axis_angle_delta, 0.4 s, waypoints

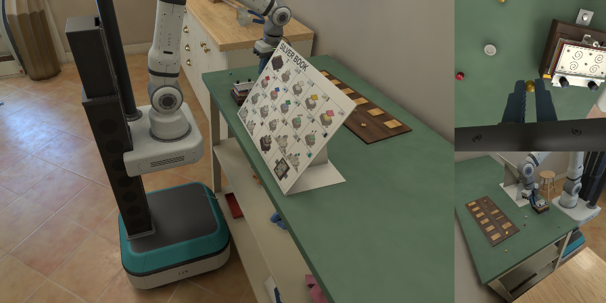R 449 21 947, -14 12 -98, -95 -30 9, 11. Base. Camera -38 -1033 1506, 23 73 -64, 95 -31 -1

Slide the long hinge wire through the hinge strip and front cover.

position: -4.6 -1.8 -0.5; rotation: 0.18 -0.28 -0.94 17.9; gripper: 0.0
